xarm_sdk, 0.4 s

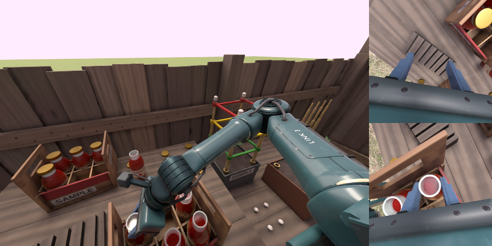R 301 44 169, 10 55 -83, 99 -17 0, 39. L 439 402 284, 0 -1 -100, 58 -81 0, 66. Base. Camera 115 -30 565, 82 -29 -50, -33 -94 0
right.set_servo_cartesian([301.4, 44.2, 168.8, 179.7, -33.8, 80.5])
right.set_gripper_position(304)
left.set_servo_cartesian([439.2, 402.3, 283.7, 179.8, 0.3, 35.5])
left.set_gripper_position(513)
base.move(0.0, 0.0, 0.0)

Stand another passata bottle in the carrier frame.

right.set_servo_cartesian([300.7, 43.2, 166.9, 179.7, -33.4, 80.9])
right.set_gripper_position(419)
left.set_servo_cartesian([438.9, 402.3, 283.7, 179.8, 0.3, 35.5])
base.move(-0.2, 0.0, 0.0)
